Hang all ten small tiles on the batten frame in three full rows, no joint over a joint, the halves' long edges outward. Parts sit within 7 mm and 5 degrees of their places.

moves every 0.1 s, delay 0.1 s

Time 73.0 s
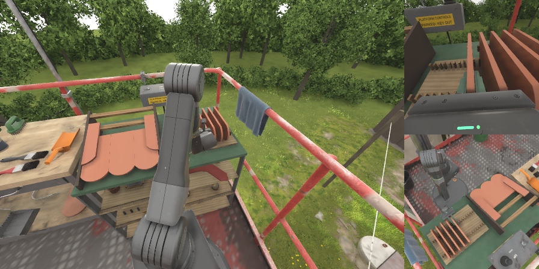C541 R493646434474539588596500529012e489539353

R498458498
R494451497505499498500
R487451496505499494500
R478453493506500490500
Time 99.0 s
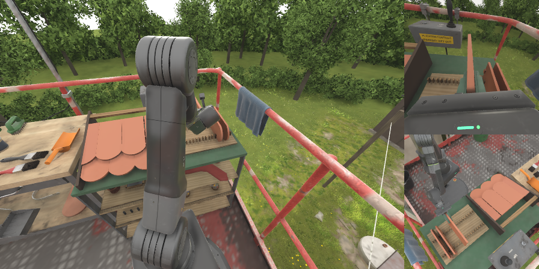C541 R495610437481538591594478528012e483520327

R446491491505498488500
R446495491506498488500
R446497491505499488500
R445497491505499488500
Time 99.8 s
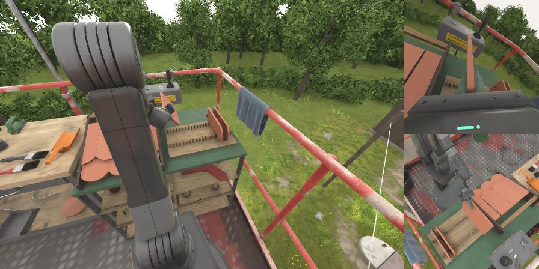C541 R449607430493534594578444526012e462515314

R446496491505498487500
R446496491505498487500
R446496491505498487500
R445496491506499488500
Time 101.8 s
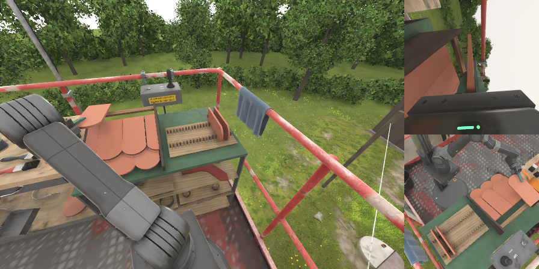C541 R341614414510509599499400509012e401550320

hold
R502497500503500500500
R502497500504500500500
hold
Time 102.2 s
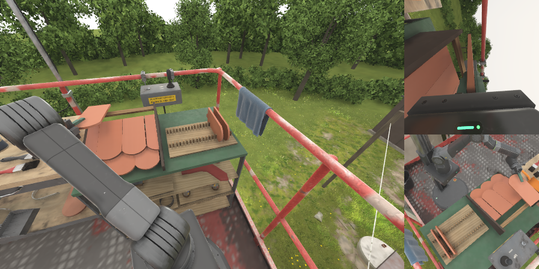C541 R340615414510508599498400509012e400551320

hold
hold
R502496499503500499500
R501499500
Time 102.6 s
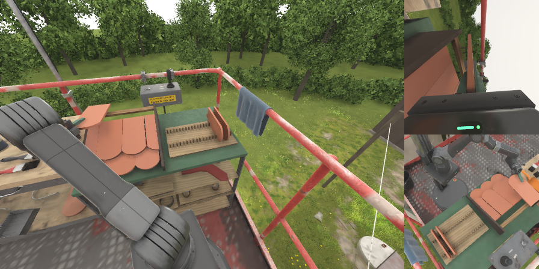C541 R340615414510507599498400508012e399551320

R501503500502499500500
R501507501
R502509502
R500510503
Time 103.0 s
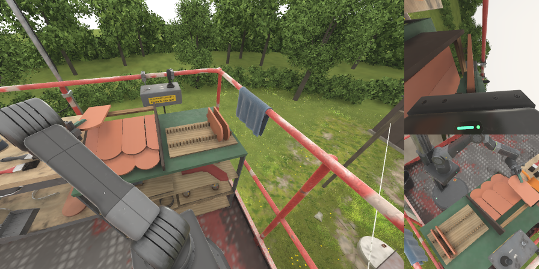C541 R340618415509507599498400508012e399552320

R499508502
R499505501
R499502500
R499501499
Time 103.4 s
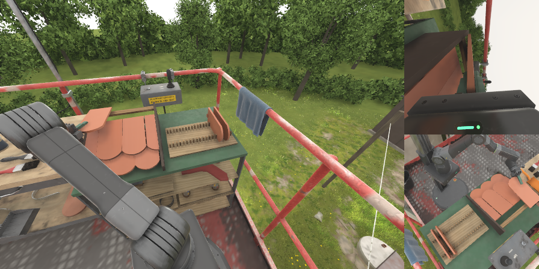C541 R339622416509507599498400508012e397555322

R500501498502499499500
R501502498500499500540
R501501498499499500540
R501499499500499500540
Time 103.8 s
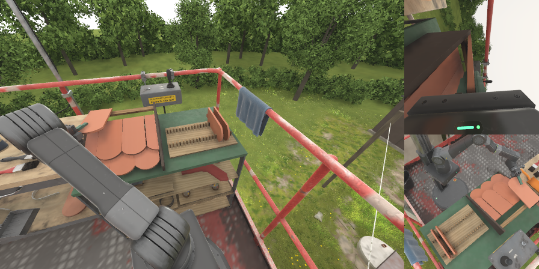C541 R339624415510509599499400509012e396557322

R501498499501498499540
R501499499501499500540
R502499499501500500540
R501498498500500500540
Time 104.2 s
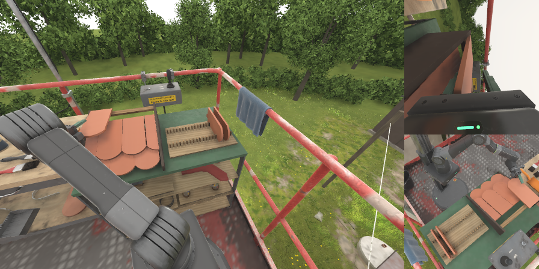C540 R339624416509507599498400508053e396557322

R501498499499500500540
R502498499499500500540
R502499499499500500538
hold
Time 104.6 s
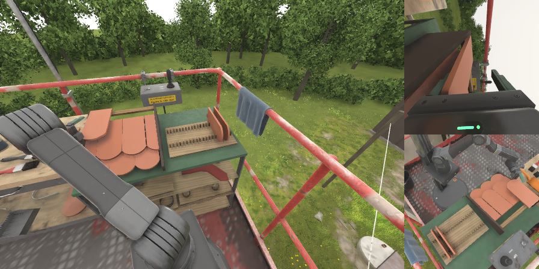C541 R339624416509507599498400507093e396557322

hold
hold
hold
hold
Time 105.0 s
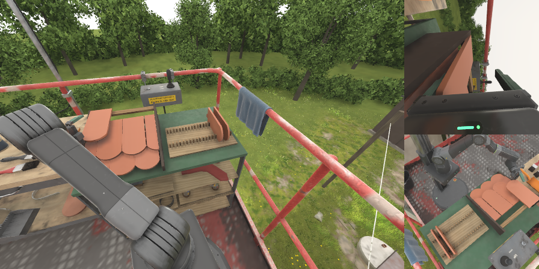C541 R339624416509507599498400507110e396557322

R503501487
R504504475
R504507466
R504508464
R505508467500500500500
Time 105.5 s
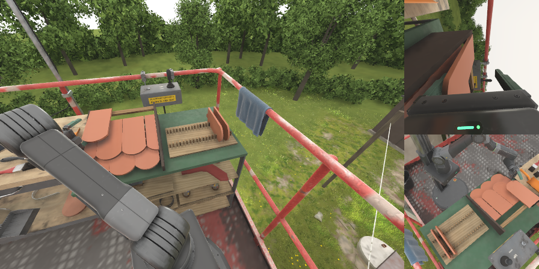C541 R340626407509507599498400507110e395555318

R505506470
R508505468
R512504467
R519503480498500502500
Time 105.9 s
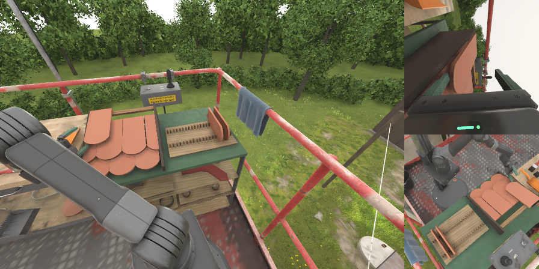C540 R342629394508507599498400507110e394553311

R526501497498501505460
R535500506498501508460
R539500506497501511460
R543499505497501512500
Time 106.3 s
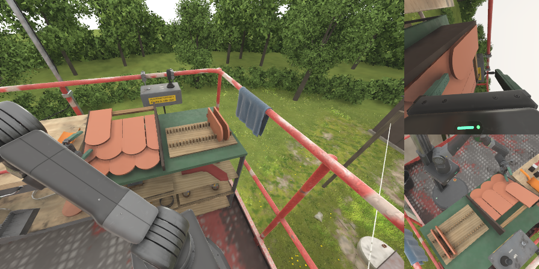C540 R352630390508510599505401509110e398547310

R545500505497501512460
R548501506497501511460
R550501507497501511460
R552501507497501512500
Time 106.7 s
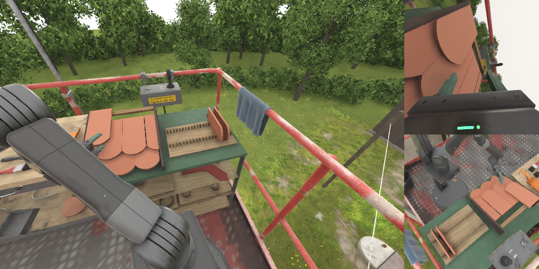C540 R371631392507516599522403514070e407539312

R554502507496501512500
R555502507497501511500
R555502507497501511500
R555503507497501511500
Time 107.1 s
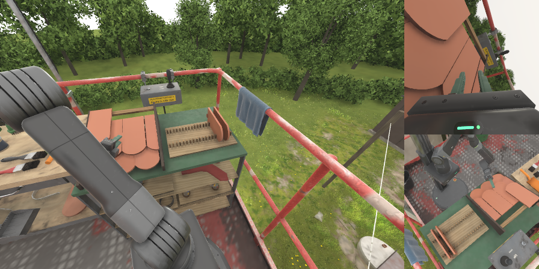C540 R393632396504521598539410518030e418532316

R556503507497501511500
R555503506497501511500
R554503506498501510500
R554504507498501510500
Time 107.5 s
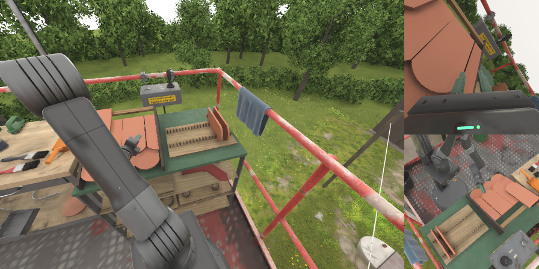C540 R417633399501526596553418522030e429527320

R555504507497501510500
R555503507497501510500
R555504506498501511500
R554504506498501511500
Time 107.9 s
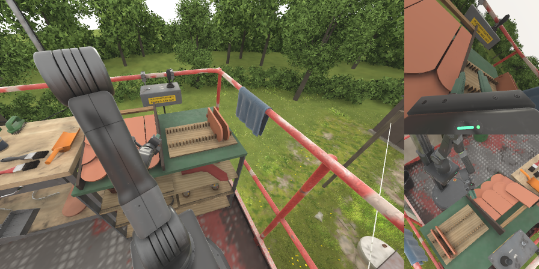C540 R440635402498530595565428525030e441526327

R554504507498501510500
R554504507498501510500
R554505507497500510500
R553505507497500511500
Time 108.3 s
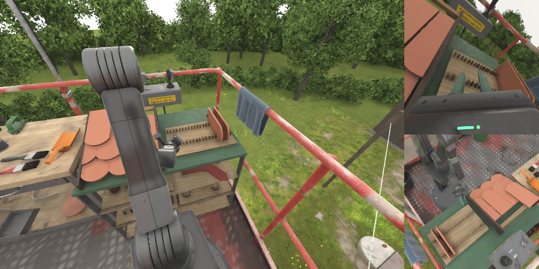C540 R464637405494533594576440526030e456527336

R553505506498501511500
R553505506498501511500
R553505506497501511500
R552506506497501511500
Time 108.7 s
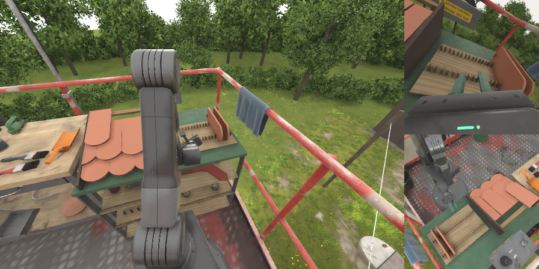C540 R487640409488536593585455528030e477529343

R550505506497500511500
R548505506497500511500
R546505506498501511500
R542505505498501512500
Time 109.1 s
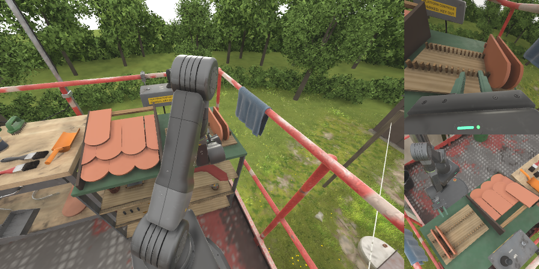C540 R509643412483538591591472529030e499533343

R539505505497500512500
R536505504497500511500
R532505503497501511500
R522504502497501509500
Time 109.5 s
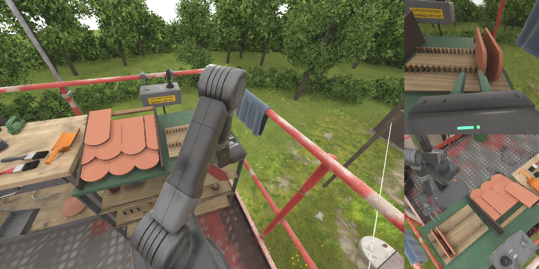C540 R527645414477538590595489529030e516538341

R512502501498500506500
R505500500
hold
hold
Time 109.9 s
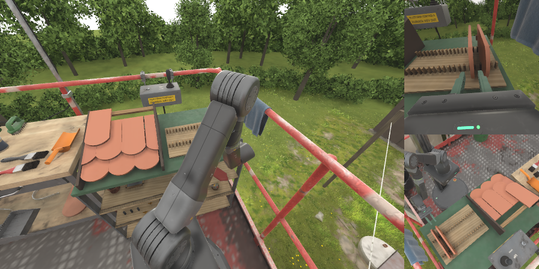C540 R534647415473538588596500529030e522541340

hold
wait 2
R498499500
hold
hold
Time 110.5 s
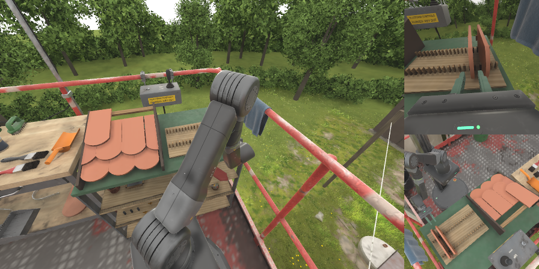C540 R534646415473538588596500529030e522541340

hold
R496500511
R492500524
R488500535500501501500
R487500541
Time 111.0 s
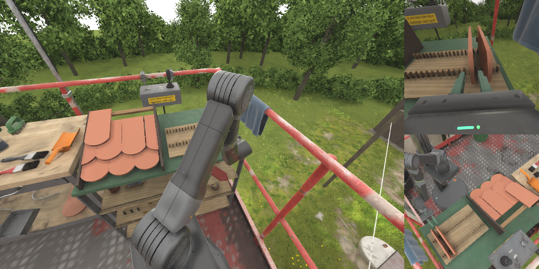C540 R532647422473538588596500529030e520542342

R487500542
R488499538
R490498529
R493498519501500499470
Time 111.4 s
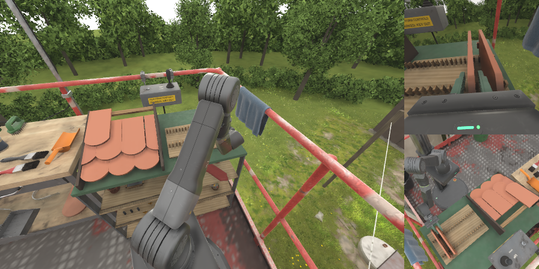C541 R526647439473538589596501528030e514546351

R497498509
R499499503500500500500
hold
hold
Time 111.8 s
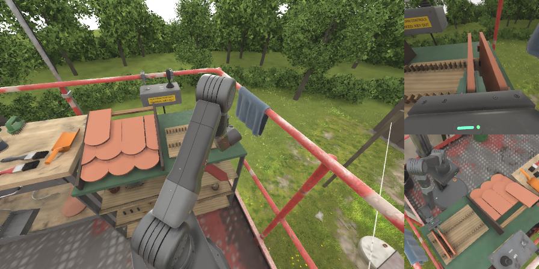C541 R525647444474538589596500528012e511547353

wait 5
R499499498
hold
hold
R499493498
R499484498501500501500
R499469498
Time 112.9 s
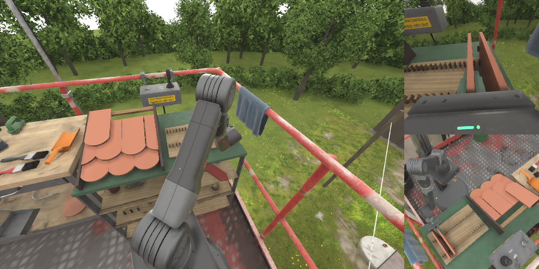C541 R525646443474538589596500528012e511547353

R498456498504499500500
R493450498505499497500
R485451497505500494500
R474452496505500491500
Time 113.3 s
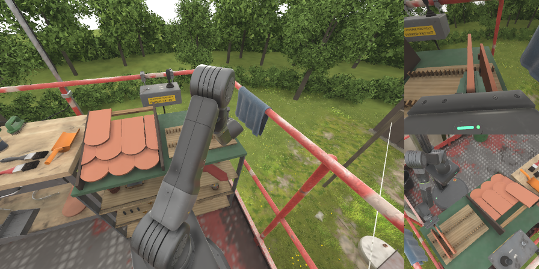C541 R524632443474539589596497529012e507538345

R465455494506499489500
R456465493506498488500
R451476493506499487500
R447486493506499486500
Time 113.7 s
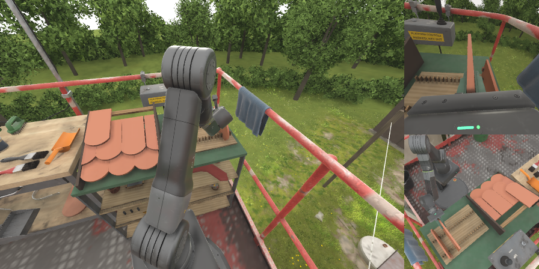C541 R510614441481538590594480528012e492525334

R445493493506498486500
R445496492505498487500
R446497492505499487500
R445496492506498486500
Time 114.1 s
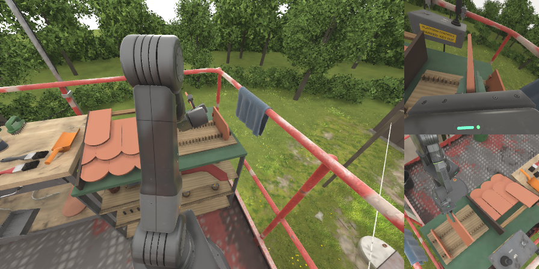C541 R487612438488537592587459528012e476520327

R445497492506498486500
R446497491506499486500
R445497491505499486500
R445496492505498485500
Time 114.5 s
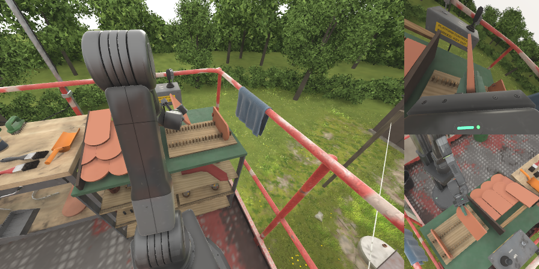C541 R463611435494533594576440526012e464518323

R445495492506498485500
R446496492506499486500
R445496492506499486500
R445496492506498485500
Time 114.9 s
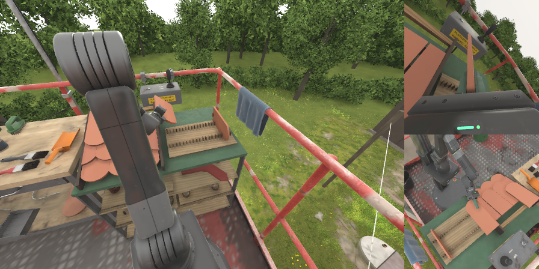C541 R440611432500529596561424523012e455519321

R445496492505498485500
R445496492505498486500
R445495493506498486500
R445496493506498485500
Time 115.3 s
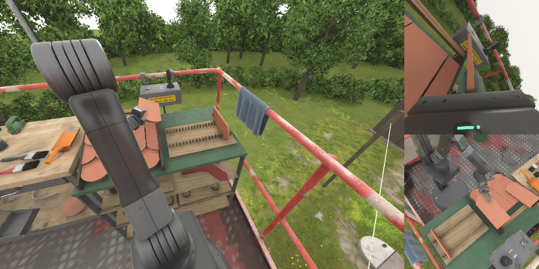C541 R416611429505524597543412520012e443522322

R446496492506498486500
R446496492506498486500
R447498493506499486500
R451503493506499486500
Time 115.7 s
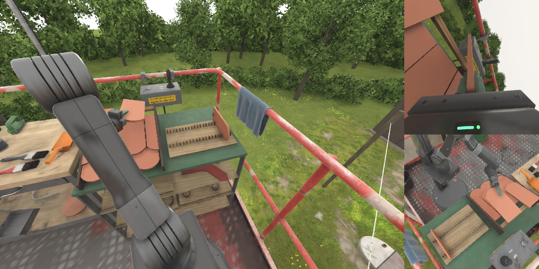C541 R392610426507517598522404515012e430529323

R458507494506498486500
R470507496505498488500
R483504497504499492500
R494501498503500496500
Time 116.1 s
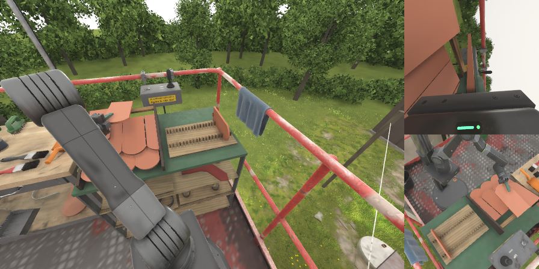C541 R373614424508510599502401510012e417537324

hold
hold
R502496500
hold
hold
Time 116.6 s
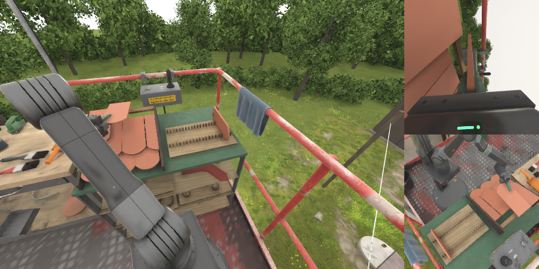C541 R371614424509509599499400509012e415539324

R502497500503500499500
R503496500504500499500
R503497500
hold
R502497500503500500500
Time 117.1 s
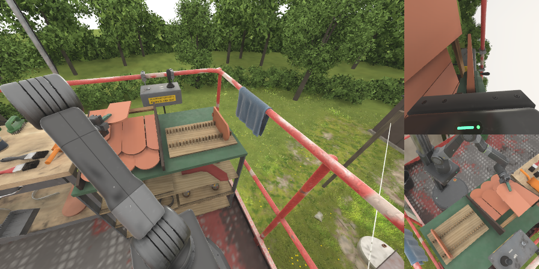C541 R372614424509508599498400508012e415539324

hold
R501498500
R502501500
R502506501
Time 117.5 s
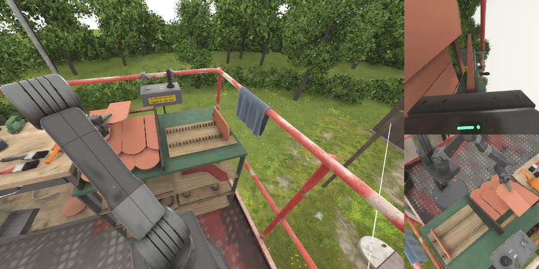C541 R372615424509507599498400507012e415539325

R501510502
R500511503
R500508502
R499505501502500499500
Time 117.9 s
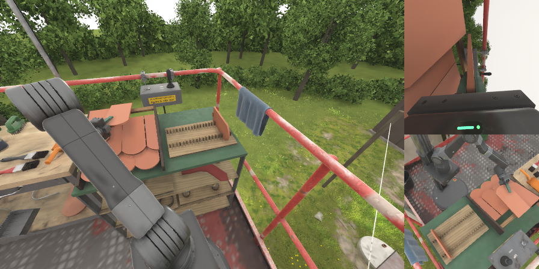C541 R372619425509507599498400507012e412542327

R498503500
R498502499
R500501498
R501502498500500500540
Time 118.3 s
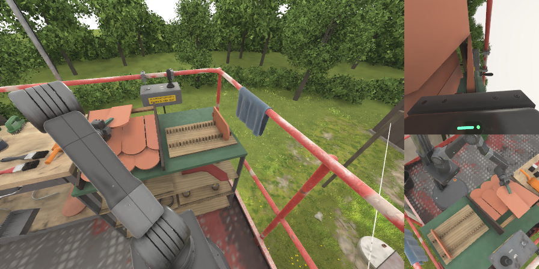C541 R371622425509507599497400508012e411544328

R502501498500500500540
R502498499501500500540
R501498499502500500540
R501499499502500500540
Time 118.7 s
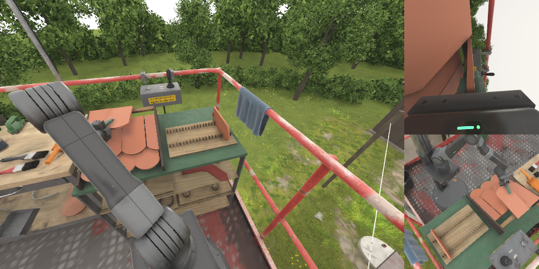C541 R371623425509509599498400509023e411544328

R501500499501500500540
R501499499500500500540
R501499498499500500538
hold
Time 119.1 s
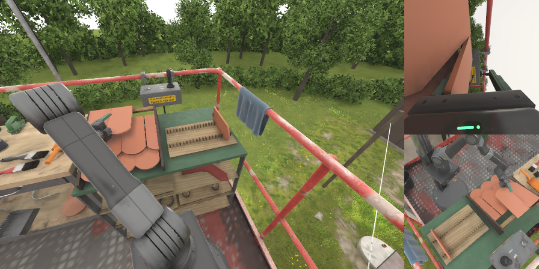C541 R371624425509507599498400507093e410545328

hold
R503501487
R504505475
R505507466
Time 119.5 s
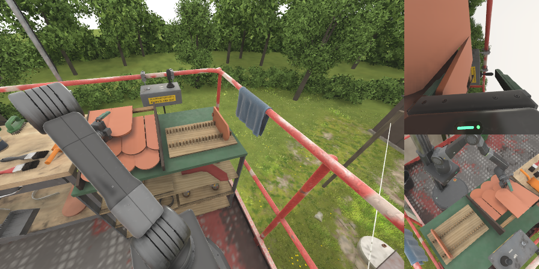C541 R371624423509507599498400507110e410545327

R505508464
R505507466
R505506470
R508506469
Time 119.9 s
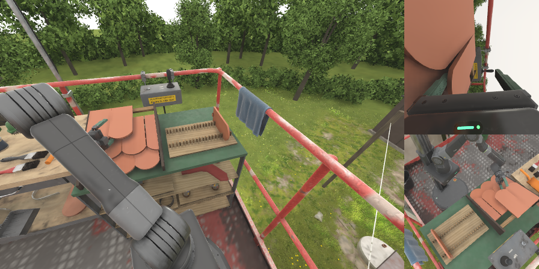C540 R372627410509507599498400507110e408543321

R512505468
R519503480499501503500
R527501496498501506460
R535500504497501509460
